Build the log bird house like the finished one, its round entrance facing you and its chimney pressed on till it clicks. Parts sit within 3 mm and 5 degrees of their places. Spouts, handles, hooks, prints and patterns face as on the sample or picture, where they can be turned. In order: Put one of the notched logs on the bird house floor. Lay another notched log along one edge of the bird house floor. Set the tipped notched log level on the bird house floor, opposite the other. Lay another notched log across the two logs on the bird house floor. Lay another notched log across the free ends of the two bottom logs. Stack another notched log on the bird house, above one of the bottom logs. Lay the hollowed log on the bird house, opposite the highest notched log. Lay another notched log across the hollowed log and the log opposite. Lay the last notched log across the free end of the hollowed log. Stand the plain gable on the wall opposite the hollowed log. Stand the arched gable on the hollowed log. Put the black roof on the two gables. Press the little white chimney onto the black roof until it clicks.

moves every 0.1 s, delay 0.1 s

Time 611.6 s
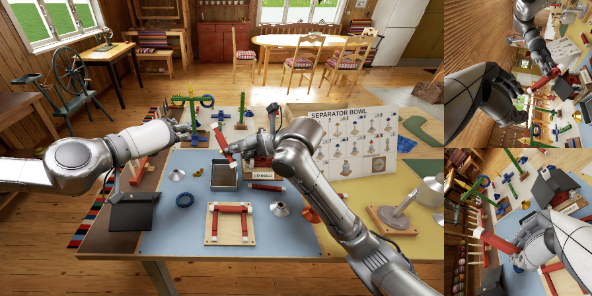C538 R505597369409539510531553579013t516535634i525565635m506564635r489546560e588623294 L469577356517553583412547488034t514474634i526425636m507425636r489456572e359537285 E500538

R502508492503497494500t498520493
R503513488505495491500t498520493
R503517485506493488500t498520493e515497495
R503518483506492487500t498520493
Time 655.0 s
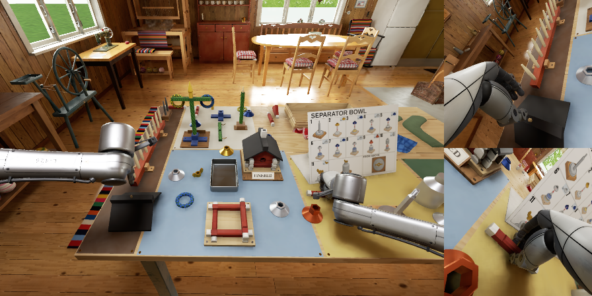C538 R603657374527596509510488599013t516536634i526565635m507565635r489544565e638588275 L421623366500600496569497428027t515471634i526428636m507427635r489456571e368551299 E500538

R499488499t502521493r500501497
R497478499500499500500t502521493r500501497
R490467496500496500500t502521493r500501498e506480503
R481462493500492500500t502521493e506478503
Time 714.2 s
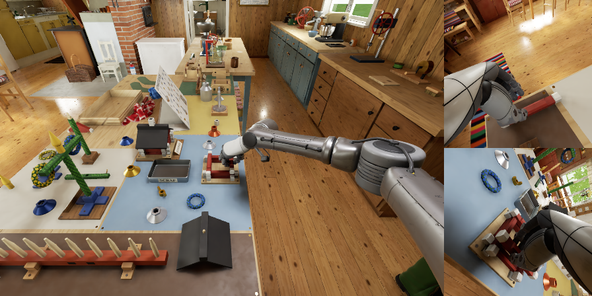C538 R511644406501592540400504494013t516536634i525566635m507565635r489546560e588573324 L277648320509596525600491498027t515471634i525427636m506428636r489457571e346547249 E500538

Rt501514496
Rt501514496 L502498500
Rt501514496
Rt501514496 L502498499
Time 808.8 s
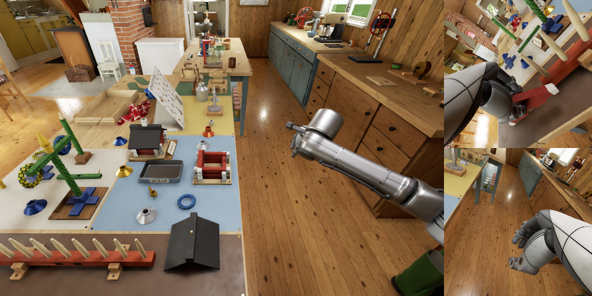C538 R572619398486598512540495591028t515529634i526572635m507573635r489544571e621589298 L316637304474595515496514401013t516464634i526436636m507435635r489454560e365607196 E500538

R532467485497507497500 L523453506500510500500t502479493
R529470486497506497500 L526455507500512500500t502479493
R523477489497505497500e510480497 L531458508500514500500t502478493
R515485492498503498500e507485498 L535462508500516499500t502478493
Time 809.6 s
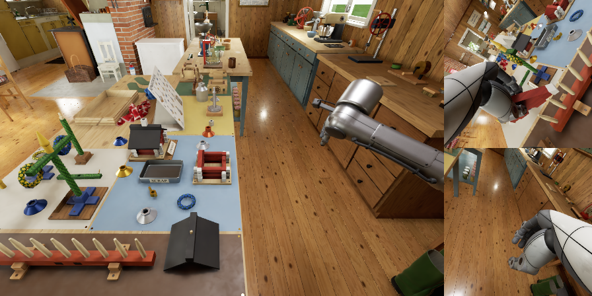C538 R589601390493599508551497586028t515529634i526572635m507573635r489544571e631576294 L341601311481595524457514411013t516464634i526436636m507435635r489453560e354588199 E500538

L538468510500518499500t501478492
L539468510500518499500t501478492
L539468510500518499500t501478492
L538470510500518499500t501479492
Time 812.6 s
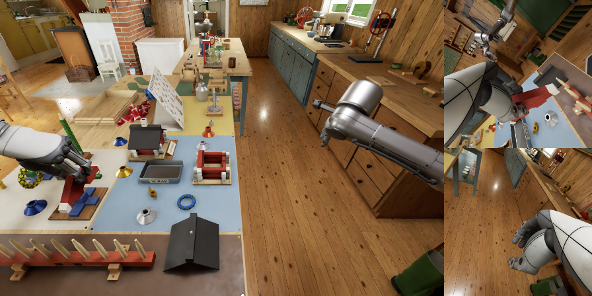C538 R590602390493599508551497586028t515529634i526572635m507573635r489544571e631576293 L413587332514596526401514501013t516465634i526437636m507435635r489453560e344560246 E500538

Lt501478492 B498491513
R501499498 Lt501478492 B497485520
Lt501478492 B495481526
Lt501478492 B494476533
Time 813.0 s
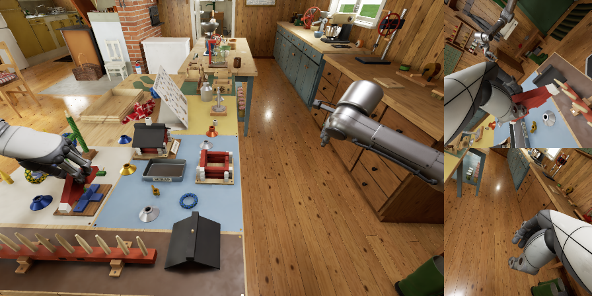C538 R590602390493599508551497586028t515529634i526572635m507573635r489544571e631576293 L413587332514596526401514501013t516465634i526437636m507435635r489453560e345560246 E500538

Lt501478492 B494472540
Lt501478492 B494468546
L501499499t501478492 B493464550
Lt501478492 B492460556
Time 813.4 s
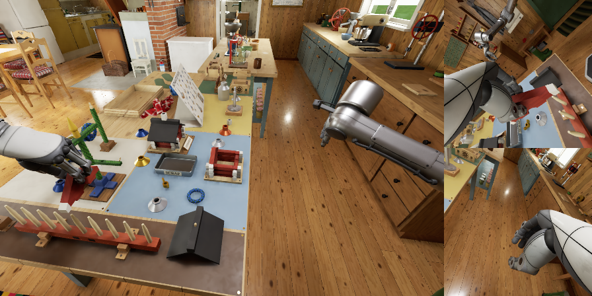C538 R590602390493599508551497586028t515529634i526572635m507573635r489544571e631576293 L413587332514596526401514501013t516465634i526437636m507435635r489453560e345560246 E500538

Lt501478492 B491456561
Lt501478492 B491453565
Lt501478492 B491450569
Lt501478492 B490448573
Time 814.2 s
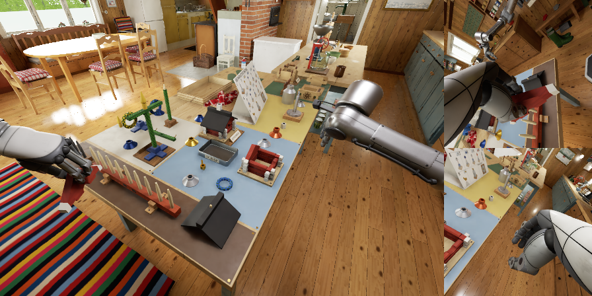C538 R590602390493599508551497586028t515529634i526572635m507573635r489544571e631576293 L413587332514596526401514501013t516465634i526437636m507435635r489453560e345560246 E500538

Lt501478492 B490441583
Lt501478492 B489441582
Lt501478492 B489440583
Lt501478492 B490441582
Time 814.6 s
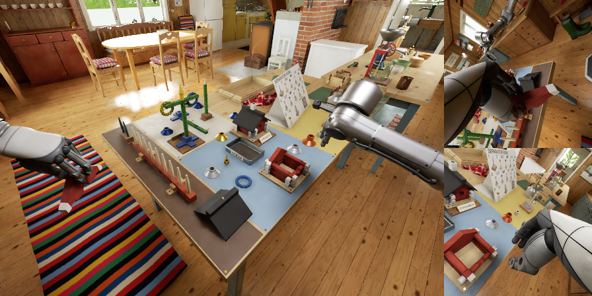C538 R590602390493599508551497586028t515529634i526572635m507573635r489544571e631576293 L413587332514596526401514501013t516465634i526437636m507435635r489453560e345560246 E500538

Lt501478492 B490442581
Lt501478492 B490444578
Lt501478492 B490446576
Lt502478492 B491448573
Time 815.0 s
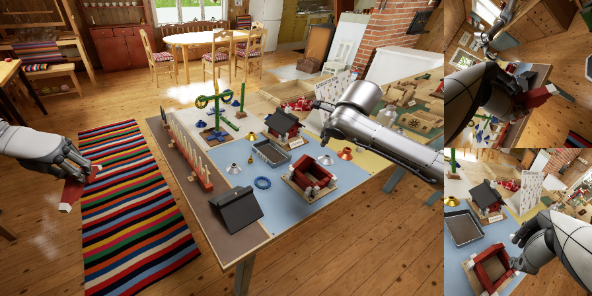C538 R590602390493599508551497586028t515529634i526572635m507573635r489544571e630577293 L413587332514596526401514501013t516465634i526437636m507435635r489453560e344560246 E500538

Lt502478492 B491450569
Lt502478492 B491453566
Lt502478492 B491457561
Lt502478492 B492460556
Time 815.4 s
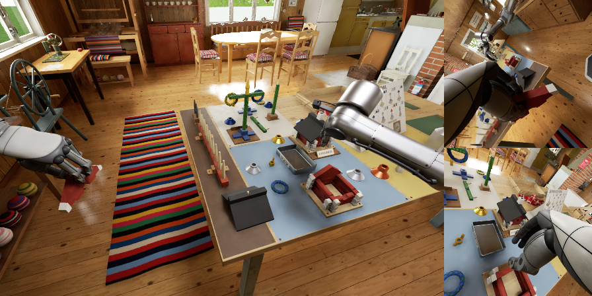C538 R590602390493599508551497586028t515529634i526572635m507573635r489544571e630576293 L413587332514596526401514501013t516465634i526437636m507435635r489453560e344560246 E500538

Lt502478492 B493463550
Lt502478492 B493468545
Lt502478492 B494472540
Lt502478492 B495477533
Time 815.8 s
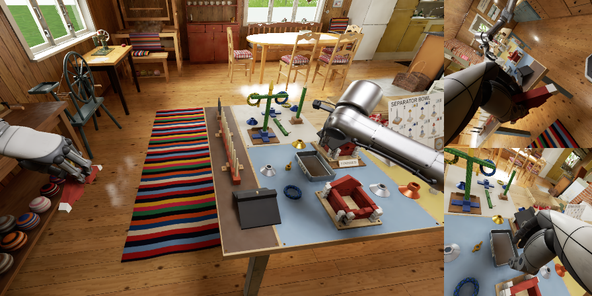C538 R590602390493599508551497586028t515529634i526572635m507573635r489544571e630576293 L413587332513596526401514501013t516465634i526437636m507435635r489453560e344560246 E500538

Lt502478492 B496481526
Lt502478492 B497486519
Lt502478492 B498491513
Lt502478492 B499496507
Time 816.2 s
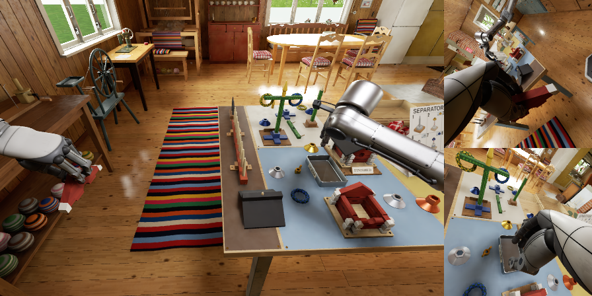C538 R590602390493599508551497586028t515529634i526572635m507573635r489544571e630576293 L413586332513596526401514501013t516465634i526437636m507435635r489453560e344560246 E500538

Lt502478492 B499496502
Lt502478492 B498490500
Lt502478492 B496481500
Lt502478492 B495473500
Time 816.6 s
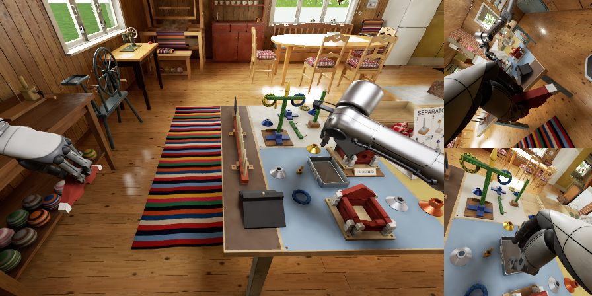C538 R590602390493599508551497586028t515529634i526572635m507573635r489544571e632576293 L413587332514596526401514501013t516465634i526437636m507435635r489453560e346560245 E500538

Lt502478492 B494465500
Lt502478492 B492457501
Lt502478492 B491450501
Lt502478492 B490444501
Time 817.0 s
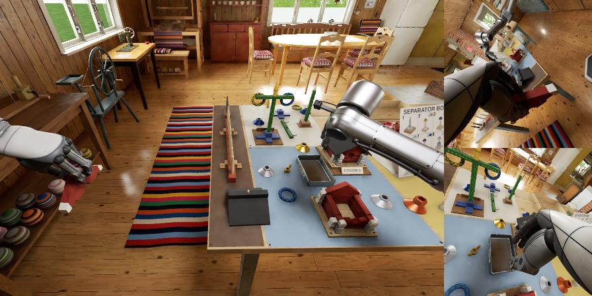C538 R590602390493599508552497586028t515529634i526572635m507573635r489544571e631576292 L413587331514596526401514501013t516465634i526437636m507435635r489453560e345560246 E500538

Lt502478492 B489440501
Lt502478492 B489437501
Lt502478492 B488434501
Lt502478492 B488433501
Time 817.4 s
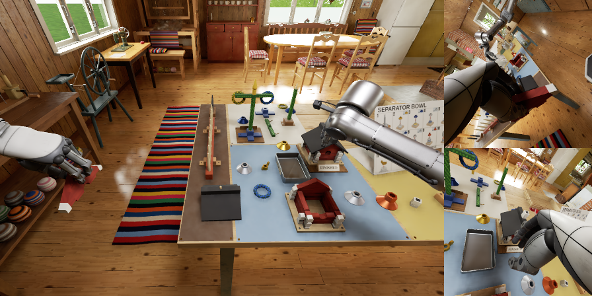C538 R590602390493599508551497586028t515529634i526572635m507573635r489544571e631576293 L413587332514596526401514501013t516465634i526437636m507435635r489453560e345560246 E500538

Lt502478492 B488433501
Lt502478492 B488434501
Lt502478492 B488436501
Lt502478492 B489440501
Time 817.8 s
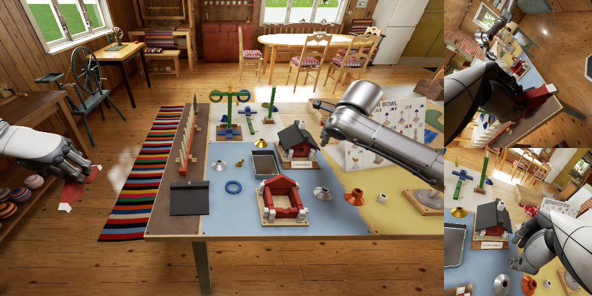C538 R590602390493599508551497586028t515529634i526572635m507573635r489544571e631576293 L413587332513596526401514501013t516465634i526437636m507435635r489453560e344560246 E500538

Lt502478492 B490444501
Lt502478492 B492450501
Lt502478492 B493457500
Lt502478492 B493464500
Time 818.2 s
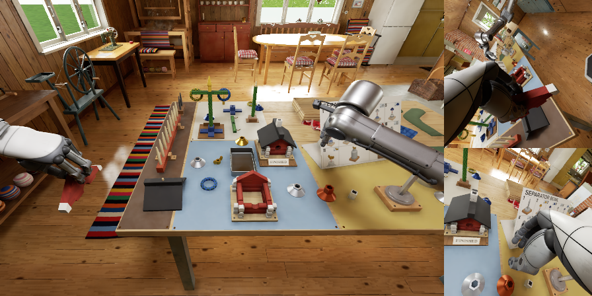C538 R590602390492599508551497586028t515529634i526572635m507573635r489544571e630576293 L413586332513596526401513501013t516465634i526437636m507435635r489453560e344560246 E500538

Lt502478492 B494472501
Lt502478492 B497481501
Lt502478492 B498489500
Lt502478492
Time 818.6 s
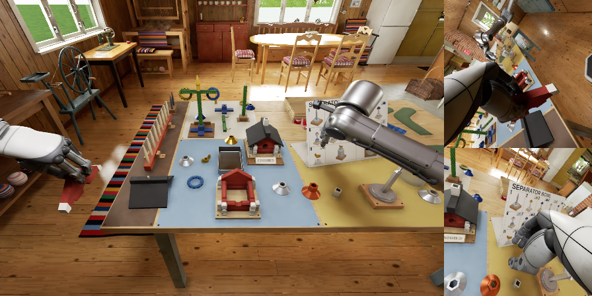C538 R589602390492599508551497586028t515529634i526572635m507573635r489544571e629577293 L413586332513596526401513501013t516465634i526437636m507435635r489453560e343560246 E500538

Lt502478492
Lt502478492
Lt502478492
Lt502478492
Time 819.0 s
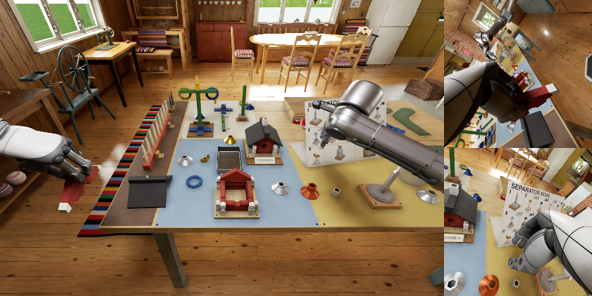C538 R590602390493599508551497586028t515529634i526572635m507573635r489544571e631576293 L413587332514596526401514501013t516465634i526437636m507435635r489453560e345560246 E500538

Lt502478492
Lt503478492
Lt503478492
Lt503478492
Lt503478492
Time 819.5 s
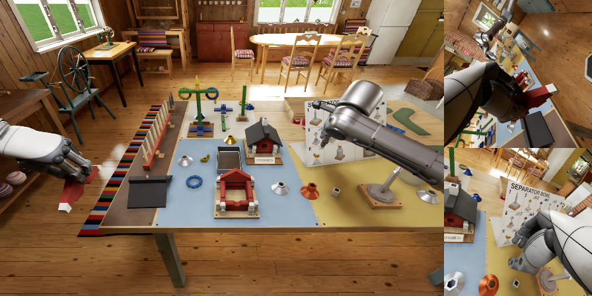C538 R590602390493599508551497586028t515529634i526572635m507573635r489544571e631576293 L413587332514596526401514501013t516465634i526437636m507435635r489453560e344560246 E500538

Rt500500501i500501501m500499500 Lt503478492
Rt499492502i499510503m499493496 Lt503478492
Rt496479502i496524502m498478477 Lt503478492
Rt495468500i493533499m499475458 Lt503478492
Rt495470497i494528496m502485455 Lt503478492
Ri494516496m501497471 Lt503478492
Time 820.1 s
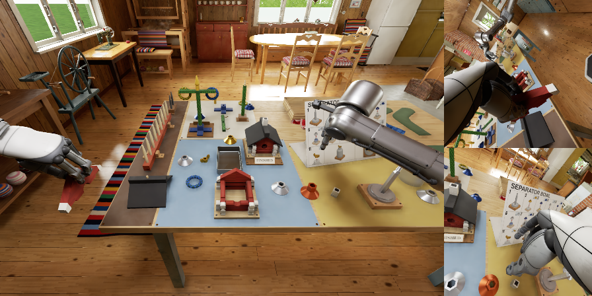C538 R590602390493599508551497586048t511509636i522596638m505550611r489544571e631576293 L413587332513596526401514501013t516465634i526437636m507435635r489453560e344560246 E500538

Rm500500487 Lt503478492
Rm500500495 Lt503478492
Rm500500498 Lt503478492
Rt500499500 Lt503478492
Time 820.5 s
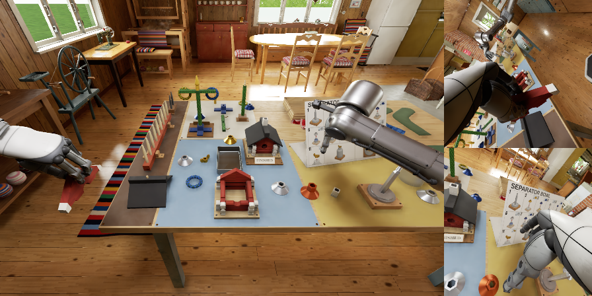C538 R590602390493599508551497586073t509491633i516612634m506547581r489544571e631576293 L413587332513596526401514501013t516465634i526437636m507435635r489453560e344560246 E500538

Lt503477492
Lt503477492
L502501500500499500500t503478492
L504503501500497500500t503478492e501507504
L507506503500495500500t503478492e501512504
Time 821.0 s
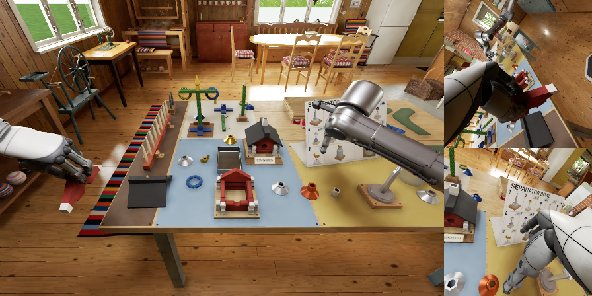C538 R590602390493599508551497586074t509490633i516612634m507547580r489544571e631576293 L413587332513596526401514500013t516464634i526437636m507435635r489453560e344560246 E500538

L510509505500493500500t503477492e502514507
L514510507500492501500t503477492e503515511
L518511509501491501500t503477492e504516513
L523511511501490500500t503478492e505516516
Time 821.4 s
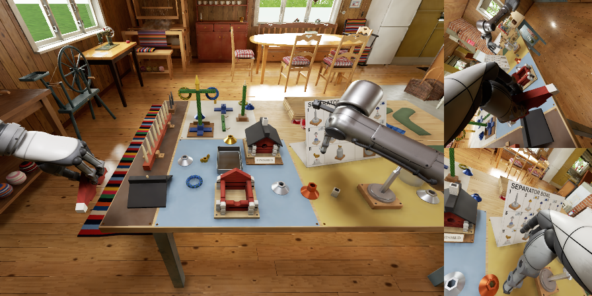C538 R590602390493599508551497586074t509490633i516612634m507547580r489544571e631577293 L418592335509596527401513489013t516464634i526437636m507435635r489453560e345565248 E500538

L527511511501489500500t503478492e506517519
L531510511501489500500t503477492
L536509511500489500500t503477492
L539508511500488500500t503477492e514517535
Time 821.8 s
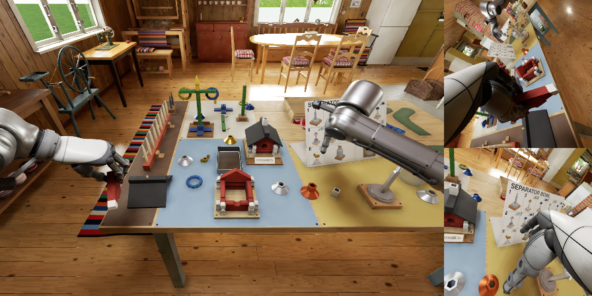C538 R590602390493599508551497586074t509490633i516612634m507547580r489544571e631576293 L430597341504596528405512473013t516464634i526437636m507435635r489453560e348572256 E500538

L542507512501487500500t503477492e517515539
L546505511501486500500t503477492e522515545
L550504510501485500500t503477492e527512550
L552502508501484500500t503477492e533506554
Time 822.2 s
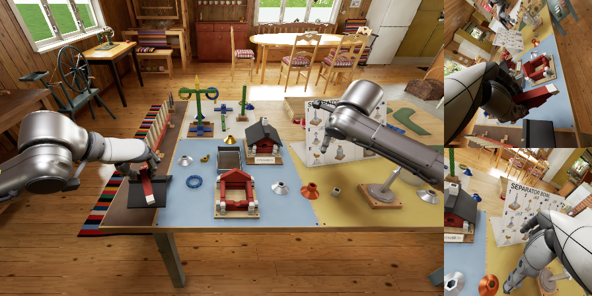C538 R590602390493599508551497586074t509490633i516612634m507547580r489544571e631576293 L449600346498596528412511454013t516464634i526437636m507435635r489453560e355578273 E500538

L551501507501482500500t503477492e537499556
L549500505500482500500t503477492e541490556
L547500504500482500500e543481554
L543499503501482500500e546473550
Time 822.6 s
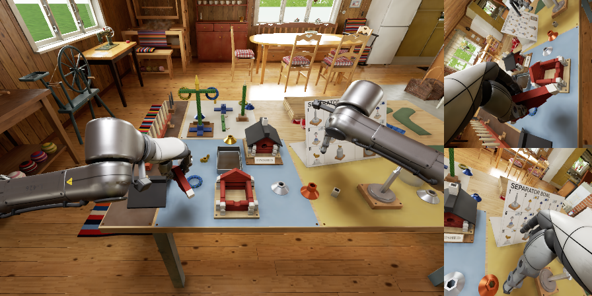C538 R590602390493599508551497586074t509490633i516612634m507547580r489544571e630576293 L471601349490596526427511432013t516464634i526437636m507435635r489453560e371577297 E500538

L540498503501482500500e546469545
L537498502500482500500e547464540
L534498502500482500500e550460535
Re498501502 L531497503500482500500e549458528
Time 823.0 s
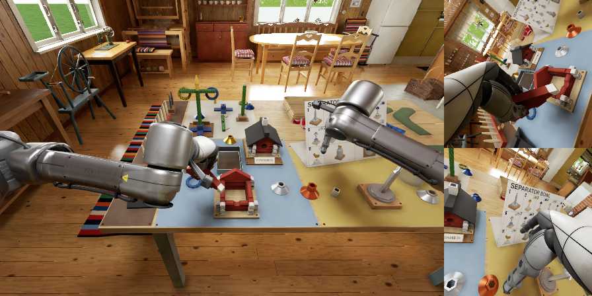C538 R590602389493599508552497586074t509490633i516612634m507547580r489544571e630576292 L488601351483596522449511415013t516464634i526437636m507435635r489453560e391564317 E500538

L529496503500483500500e550457522
L528495504500483500500e551459517
L527494505499482499500e549462512
L525492506499483499500e546464507
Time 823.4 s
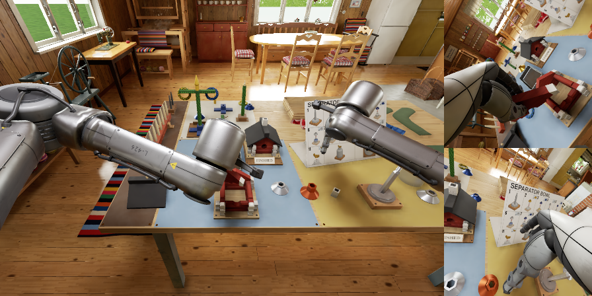C538 R590602389493599508551497586074t509490633i516612634m507547580r489544571e630576292 L500600353477596517473510404013t516464634i526437636m507435635r489453560e414545328 E500538

L521490508500485500500e544464502
L518489508500487500500e538469499
L515488507500489500500e532474497
L512488507500492500500e525479496
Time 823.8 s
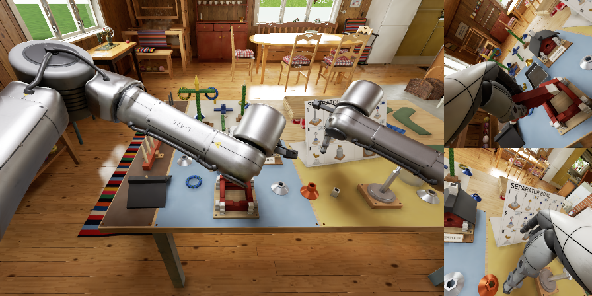C538 R589602389493599508551497586074t509490633i516612634m507547580r489544571e630576292 L510596356474596510496509401013t516464634i526437636m507435635r489453560e432529329 E500538

L508489506500494500500e518483496
L505492504501496499500e513489497
L503495501501498499500
hold
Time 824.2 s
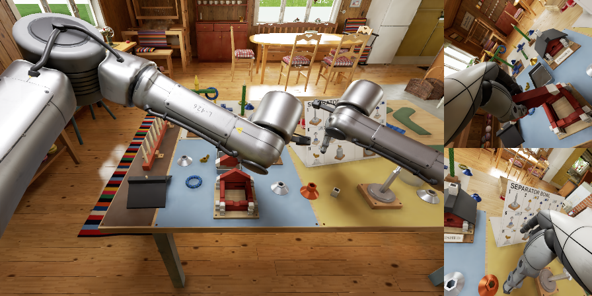C538 R589602389493599508551497586074t509490633i516612634m507547580r489544571e630576293 L513593359473596508504510401013t516464634i526437636m507435635r489453560e441521327 E500538

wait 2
L499499499
L498499499
L497499499
hold
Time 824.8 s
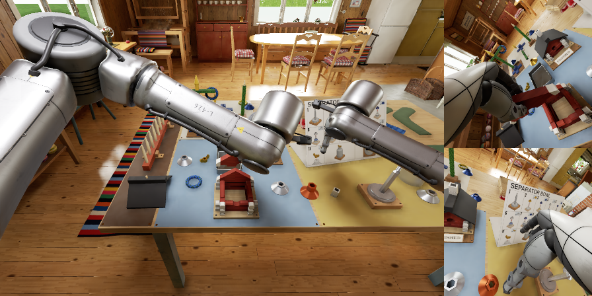C538 R589602389493599508551497586074t509490633i516612634m507547580r489544571e630576292 L513592359473596508504510401013t516464634i526437636m507435635r489453560e441521327 E500538

hold
hold
R504507496500501499500t500503501i500492502 L499509498
R510517493499502499500t501507501i500488502 L499521498
R516528491498504499500t501509501i500486501 L499533499
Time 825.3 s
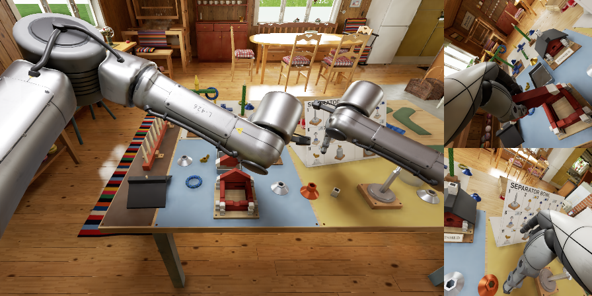C538 R590603389493599508552497585072t509490633i516610634m507547580r489544571e630577292 L513594359473596508505510401013t516464634i526437636m507435635r489453560e441522327 E500538

R521535489498505498500t502510500i500489500 L499541499e508526506
R523539487498505498500t502509500i500491500 L499547499
R524540485498505498500t502509500i500491500 L499548499500500500500
R524541486497505498500t502509500i500490500e505512485 L498545498
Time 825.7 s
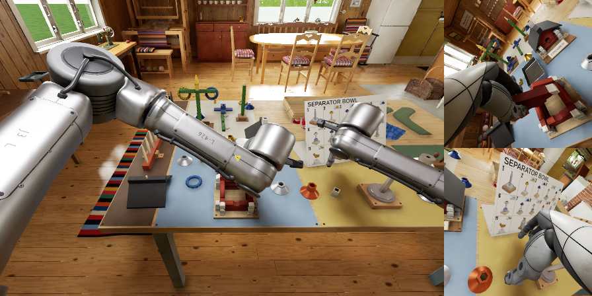C538 R599618384496600505557499582052t511503634i516594636m507547580r489544571e633583285 L513612359473596508505510401013t516464634i526437636m507435635r489453560e444533330 E500538

R523541487497505497500t502510500i500490500e504511487 L498541498
R521538488498505497500t502510500i500489500 L499531498
R517536489498504498500t502509500i500495500 L499520499
R510528493499502499500t501508500i500494500 L499509499
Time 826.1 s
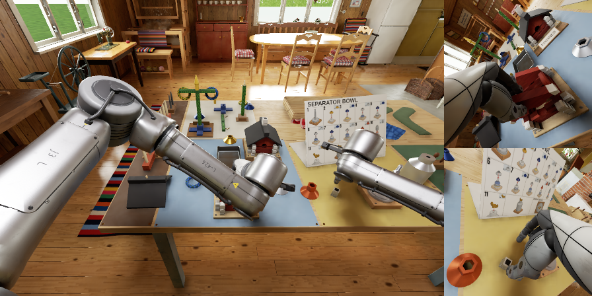C538 R610636379499600501563500577034t513514634i516581636m507547580r489544571e635588278 L513630359473596508505509401013t516464634i526437636m507435635r489453560e446545331 E500538

R504519496t501508500
R500509498t499498500
Rt500506499i501490498m500500498r500500499
Rt500501500i500499500m500501500r499500500
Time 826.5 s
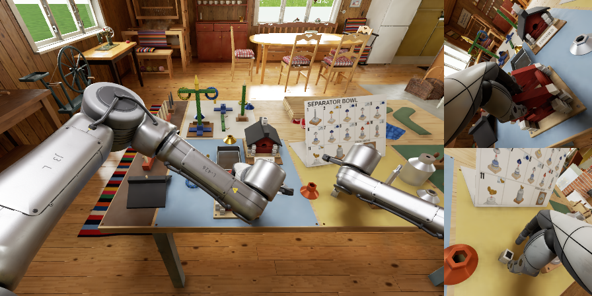C538 R613646377500600500565500576023t514522634i516576636m507547580r489544571e635592276 L513632359473596508504510401013t516464634i526437636m507435635r489453560e446547331 E500538

Rt501505500m500500501r500500501
Rm500500501r500500501
hold
R498498499
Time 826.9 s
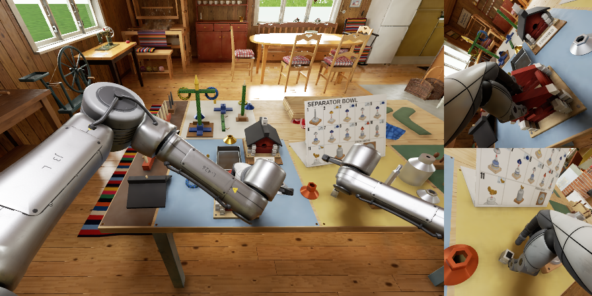C538 R613646377500600500565500576019t514526634i517575636m507547580r489544572e635592276 L513632359473596508504510401013t516464634i526437636m507435635r489453560e446547331 E500538

R497497499
hold
hold
hold
L498502499500499500500
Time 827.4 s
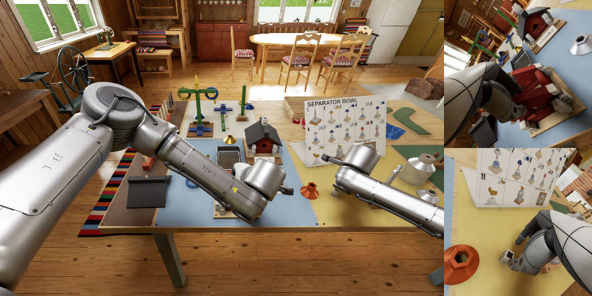C538 R612646377500600500565500576019t515526634i517575636m507547580r489544572e635592276 L513632359473596508504510401013t516464634i526437636m507435635r489453560e446547331 E500538

L498505498e503503500
L498506498e503502500
L499505499
L499505499
